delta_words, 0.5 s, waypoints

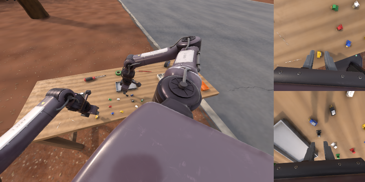R -93 589 445, -21 98 5, -25 0 -97, 23. L -287 588 263, 4 98 20, 98 0 -18, 28. Camera 1446, 0 79 61, 100 0 0

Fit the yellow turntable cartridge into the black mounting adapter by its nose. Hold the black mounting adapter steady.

R right 1 down 2 away 1 tipaway 0 L right 1 down 3 away 1 tipaway 0
